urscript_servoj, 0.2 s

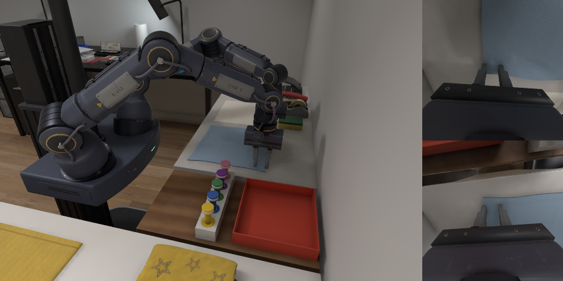R joints -31 65 -18 59 -3 65 115, 584 10 15, 0 0 -100, -100 3 0, 26. L joints 25 59 48 71 -61 77 -62, 589 225 15, 0 -1 -100, -100 2 0, 26. Torso joints 431. Base. Camera 623 -733 529, -23 83 -51, 97 26 -1
servoj([-0.5397, 1.1340, -0.3073, 1.0261, -0.0543, 1.1350, 2.0151]) # right
rq_move(196) # right
servoj([0.4353, 1.0218, 0.8379, 1.2315, -1.0685, 1.3512, -1.0778]) # left
rq_move(195) # left
set_torso([0.431])
set_base([0.000, 0.000, 0.0000])

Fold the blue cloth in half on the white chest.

servoj([-0.5417, 1.1313, -0.3081, 1.0430, -0.0545, 1.1223, 2.0168]) # right
rq_move(219) # right
servoj([0.4404, 1.0203, 0.8367, 1.2426, -1.0688, 1.3445, -1.0739]) # left
rq_move(218) # left
set_base([0.000, 0.000, 0.0002])
